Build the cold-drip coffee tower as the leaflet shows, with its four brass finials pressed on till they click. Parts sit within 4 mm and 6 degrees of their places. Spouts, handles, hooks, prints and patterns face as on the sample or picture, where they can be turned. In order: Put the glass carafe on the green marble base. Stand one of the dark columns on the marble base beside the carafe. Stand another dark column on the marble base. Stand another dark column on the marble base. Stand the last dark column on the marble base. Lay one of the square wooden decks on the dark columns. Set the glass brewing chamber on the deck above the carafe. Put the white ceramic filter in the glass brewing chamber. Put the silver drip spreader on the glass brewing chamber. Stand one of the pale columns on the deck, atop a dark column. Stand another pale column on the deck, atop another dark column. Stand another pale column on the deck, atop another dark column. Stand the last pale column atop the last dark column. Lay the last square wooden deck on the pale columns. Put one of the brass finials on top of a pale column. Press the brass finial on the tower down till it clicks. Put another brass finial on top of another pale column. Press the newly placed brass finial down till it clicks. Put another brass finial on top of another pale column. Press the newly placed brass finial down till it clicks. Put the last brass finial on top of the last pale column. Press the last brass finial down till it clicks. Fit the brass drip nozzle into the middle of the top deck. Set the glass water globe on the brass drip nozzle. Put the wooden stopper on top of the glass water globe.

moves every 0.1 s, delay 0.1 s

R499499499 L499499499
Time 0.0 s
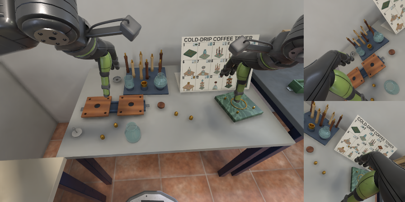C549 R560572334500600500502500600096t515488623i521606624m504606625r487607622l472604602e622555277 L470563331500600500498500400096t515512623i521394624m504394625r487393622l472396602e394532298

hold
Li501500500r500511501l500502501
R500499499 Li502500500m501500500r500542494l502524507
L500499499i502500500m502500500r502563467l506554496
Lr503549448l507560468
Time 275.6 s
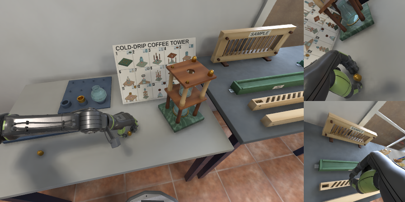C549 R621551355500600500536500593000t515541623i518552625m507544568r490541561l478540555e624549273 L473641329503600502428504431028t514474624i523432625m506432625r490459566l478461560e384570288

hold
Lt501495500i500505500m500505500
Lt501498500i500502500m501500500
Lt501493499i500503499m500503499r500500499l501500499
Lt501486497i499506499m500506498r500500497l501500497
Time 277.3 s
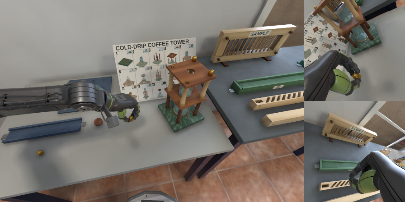C549 R621551355500600500536500593000t515541623i518552625m507544568r490541561l478540555e624548274 L481608331503600502425504434011t516465623i524440625m507439625r490459557l479459552e387552295

L534456507500503500500r500499499l500499499
L538459508500502500500e533475525
L540461509500502500500
L541462509500503500500r500499499
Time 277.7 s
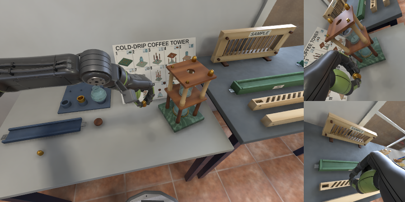C549 R621551355500600500536500593000t515541623i518552625m507544568r490541561l478540555e623548273 L496590335503600502423503437011t516465623i524439625m507439625r490458556l478458551e402542306

L541463509
L540463509501502499500
L540463508501502499500
L539465508501502499500e542480509
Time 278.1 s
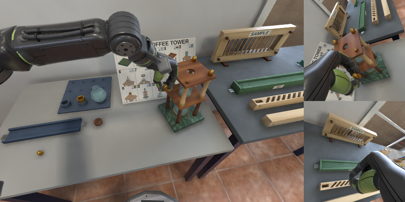C549 R621551355500600500536500593000t515541623i518552625m507544568r490541561l478540555e623548273 L514575339503600502420503440011t516465623i524439625m507439625r490457556l478458551e419534312

L537469508500502500500e540482506
L527484506500501500500e530491504
L516500503
L505504501
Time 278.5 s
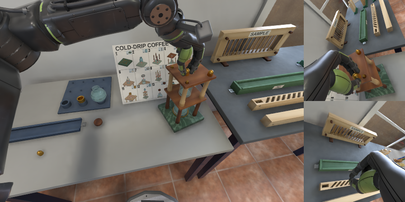C549 R620551355500600500536500593000t515541623i518552625m507544568r490541561l478540555e623549273 L528566342502600502419503441011t516465623i524439625m507439625r490457556l478458551e431530314

L500501500
hold
hold
L498504498503500499500
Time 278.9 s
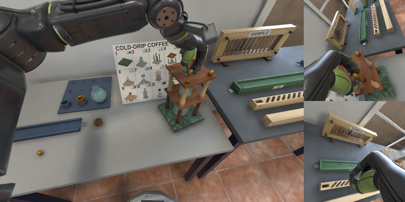C549 R620551355500600500536500593000t515541623i518552625m507544568r490541561l478540555e623548273 L529566342503600502419503441011t516465623i524439625m507439625r490457556l478458551e432530315

L498509498504500499500
L497511498503500499500
L498510498502500499500
L499509498
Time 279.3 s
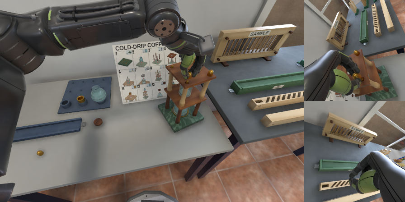C549 R620551355500600500536500593000t515541623i518552625m507544568r490541561l478540555e623549273 L528570342504600506419507441011t516465623i524439625m507439625r490457556l478458551e430532315

L499508498t502485495m499509496
L499508498
L499507499
hold
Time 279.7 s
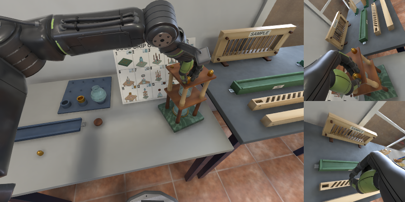C549 R620551355500600500536500593000t515541623i518552625m507544568r490541561l478540555e623549273 L529574342505600507419508442011t516465623i524439625m506439625r490457556l478458551e430534315

L498502499
hold
hold
L499500499t501488496i499505498m500506497
L499498499t500496499i500502500m500502499
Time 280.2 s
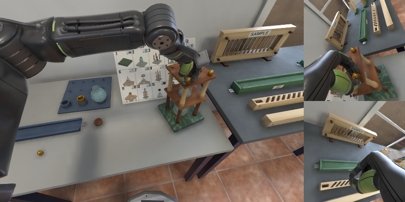C549 R620551355500600500536500593000t515541623i518552625m507544568r490541561l478540555e623549274 L529575342505600507419508442011t516465623i524439625m506440624r490457556l478458551e430534315

Lt500501500i500499500m500499500
L499498499t500503500i500497500m500497500
Lt500505500i500495500m500495500
Lt499507500i500493500m500494500r500500503l500502504
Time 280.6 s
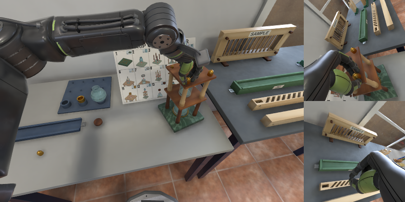C549 R620551355500600500536500593000t515541623i518552625m507544568r490541561l478540555e623549273 L529574342504600507419507441016t516468624i524437625m506437625r490457556l478458551e430534315

Lt499506501i500496501r500501504l500501503
Lm500498501r500502507l501502505
L499498499r500501504l500500503
L499493499t500501500r500500504l500500503
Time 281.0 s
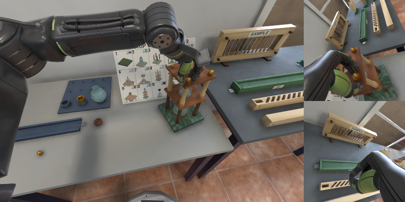C549 R620551355500600500536500593000t515541623i518552625m507544568r490541561l478540555e623549273 L529574342504600507419507441028t515474624i524432626m506432625r490459562l478460556e430534315

L499488499499500499500r500500502l500500502
L499486499r500500502
L498486499498500499500r500500502l501500501
Ll501500501e501495499
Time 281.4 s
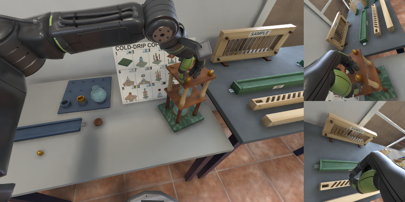C549 R620551355500600500536500593000t515541623i518552625m507544568r490541561l478540555e623549273 L529570342505600505419507441028t515475624i524432626m506432626r490459565l478460558e430532315

L499496500r500501501
Ll500501501
hold
Lt500495500i500506500m500505500
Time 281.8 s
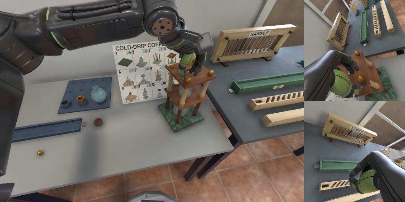C549 R620551355500600500536500593000t515541623i518552625m507544568r490541561l478540555e623549273 L529568342506600504419507441028t515475624i524432626m506432626r490460566l479461559e430531315

L500500499
L502500500t500495500i500507500m500506500
Lt500496500i500507500m500506500
L500500500t500496500i500507500m500506500
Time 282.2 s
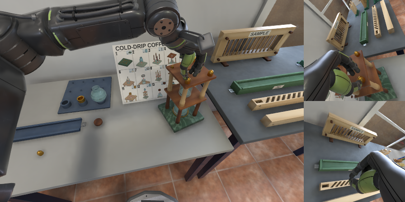C549 R620551355500600500536500593000t515541623i518552625m507544568r490541561l478540555e623549273 L529569342505600504419507441015t515469624i524440626m506439626r490460566l478461559e431531315

Lt500496500i500507499m500506499
Lt500496500i500507499m500506499
L498500499t500496500m500505500
L499503499t500495500m500504500
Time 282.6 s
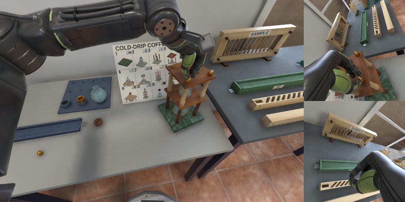C549 R620551355500600500536500593000t515541623i518552625m507544568r490541561l478540555e623549273 L529569342506600504419507441003t516465624i524448625m506446625r490460566l478461559e431532315

L499509499t499495500m500503500
L499513499t499495500
L498518499t500494498i499503499m500504498
L499522499r500500498l500500499
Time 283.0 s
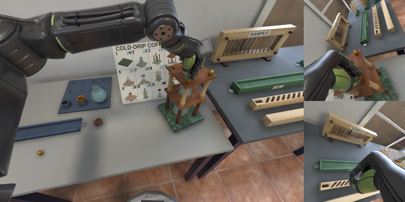C549 R620551355500600500536500593000t515541623i518552625m507544568r490541561l478540555e623549274 L530571343507600506419509441000t516459624i524449625m506447626r490460566l478461559e430533316

L499523499m500504498l501500498
L499521499r500499498
L499514500
L499506500
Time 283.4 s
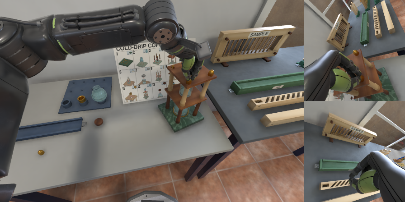C549 R621551356500600500536500593000t515541623i518552625m507544568r490541561l478540555e624549274 L530571343507600506420509441000t516459623i524449625m506446626r490459564l479461558e431534316

L499498500
L499491499e501492498
L499491498t500495498i499502499r500500499l500499499
Li499502500m500502499
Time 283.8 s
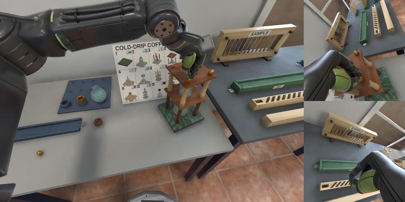C549 R620551355500600499536501593000t515541623i518552625m507544568r490541561l478540555e623548273 L529569342505600504419507441000t515458623i524450625m506449625r490459563l479461557e431531315

Lt500495498i499503499m500503499
Lt501494498
Lt501493498i499504498m500503498
Lt501492497r500500499
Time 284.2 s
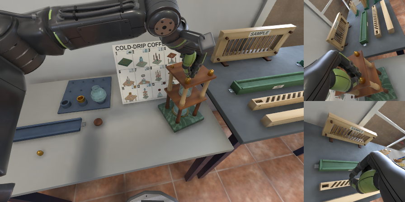C549 R620551355500600500536500593000t515541623i518552625m507544568r490541561l478540555e623548273 L530569342506600504419507441000t515458623i524450625m506450624r490459563l479460557e431531315

L499498499t501498499i500499500m500498500r499500500
L498497499t500509501i501489501m500489501r500500502l500500502
L497497498499500501500t500516501i500486501m500484501r500500502
L497498497498500502500t500515501i500485500m500486501r500500502
L498499498498500502500t500509501r500500502l500500501
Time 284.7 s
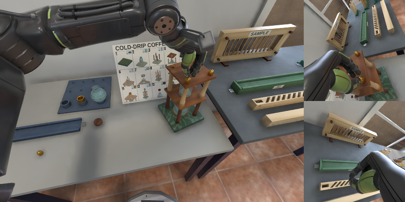C549 R620551355500600500536500593000t515541623i518552625m507544568r490541561l478540555e623548273 L529568342505600503419506441016t515469624i524439626m506437625r490459564l479460558e431531315

Lm500497500l500501501
hold
hold
L498505499
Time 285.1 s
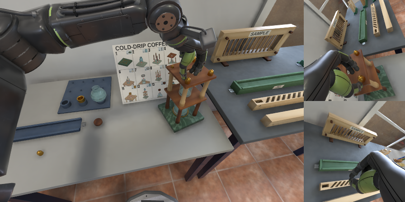C549 R620551355500600500536500593000t515541623i518552625m507544568r490541561l478540555e623548273 L529568342503600502419504441027t515475625i524432625m506432625r490459566l478461559e431530315

L499512499
L499514499
L499511499
L498506499
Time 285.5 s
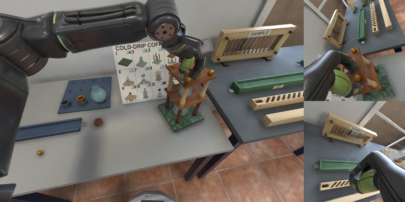C549 R620551355500600500536500593000t515541623i518552625m507544568r490541561l478540555e623548273 L529573342503600502419504441028t515475625i524432625m506432625r490459566l478461559e431533315

hold
hold
hold
L500500499t500493500i500510500m500510500
hold
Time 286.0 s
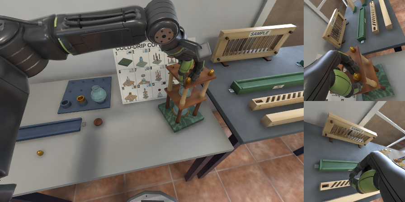C549 R620551355500600500536500593000t515541623i518552625m507544568r490541561l478540555e623548273 L529574342503600502419504441024t515473625i524434626m506434625r490459566l478461559e431534315

L500500498t500493500i499506500m500505500
Lt500494500i499503500m500503500
Lt500493498i499504499m500504499r500500499
Lt501486495i499508497m499508496r500500497l501500498
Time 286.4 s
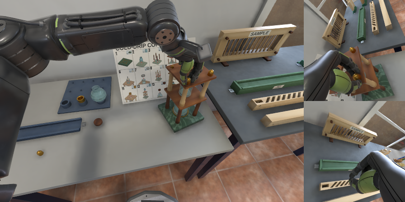C549 R620551355500600500536500593000t515541623i518552625m507544568r490541561l478540555e623548273 L529574342503600502419504441012t515468625i524441626m507440626r490459565l478461559e431534315

Lt502483493i498509496m499509495
Lt501485494i499507497m499508496r500500497l501499497
Lt502483494i498508497r500500497
Lt502482493m500508496r500500497l501500498
Li498509497r500500497l500500498
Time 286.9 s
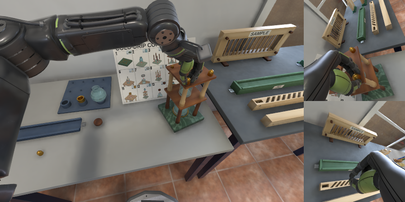C549 R620551355500600500536500593000t515541623i518552625m507544568r490541561l478540555e623548273 L529575342503600502419504441010t515467624i524442625m506441625r490459562l479460556e431534315

Lt501482494r500500497l500500498
L499496499
L499495499m500509496r500499497l500499498
hold
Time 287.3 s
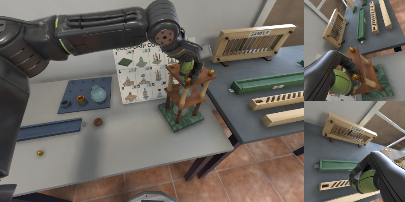C549 R620551355500600500536500593000t515541623i518552625m507544568r490541561l478540555e623548273 L529574342503600502419504441011t515467624i523442625m506441625r490460559l479460554e431533315

hold
Lr499499499l500499499
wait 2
L499499499
L499501499
